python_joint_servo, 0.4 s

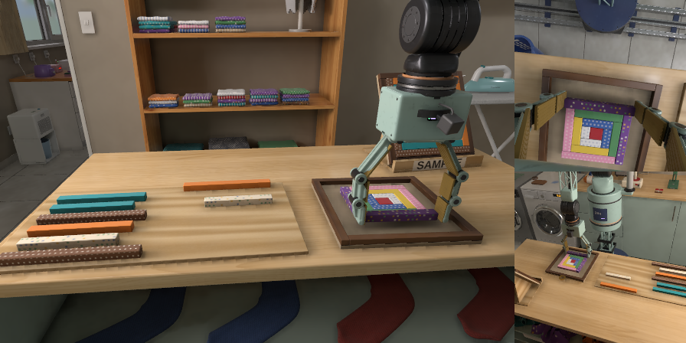R joints -2 44 125 1 11 2, 642 18 33, 0 0 -100, 3 100 0, 148. Torso joints 222. Base. Camera 105 340 371, 91 -7 -40, -8 -100 0
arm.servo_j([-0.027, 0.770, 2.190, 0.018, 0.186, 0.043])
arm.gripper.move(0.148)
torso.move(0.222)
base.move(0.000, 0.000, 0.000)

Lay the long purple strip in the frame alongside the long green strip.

arm.servo_j([-0.031, 0.786, 2.186, -0.029, 0.170, 0.102])
arm.gripper.move(0.159)
